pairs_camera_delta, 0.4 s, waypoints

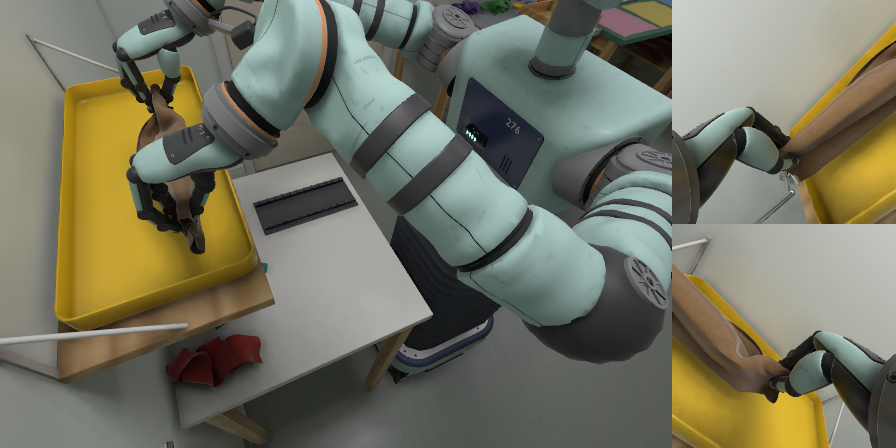R -244 -161 448, -28 66 70, -87 14 -47, 0, tips 12 29 105, 18 40 105, 3 40 105. L -161 -7 338, -27 66 70, 87 -14 47, 0, tips 13 -27 105, 19 -40 105, 4 -40 106. Base. Camera 709, 3 -59 -80

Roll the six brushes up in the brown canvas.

R: position x=+0 y=+0 z=+0 rotation rx=+0.3 ry=+0.5 rz=-0.4 grip=+1 thumb thumb_x=+1 thumb_y=+14 thumb_z=-5 index index_x=-1 index_y=-9 index_z=-4 middle middle_x=+0 middle_y=-4 middle_z=-2 | L: position x=+0 y=+0 z=+0 grip=-1 thumb thumb_x=+1 thumb_y=-15 thumb_z=-5 index index_x=-2 index_y=+9 index_z=-4 middle middle_x=+0 middle_y=+5 middle_z=-2 | base forward=+0 left=+0 turn_left=+0.0
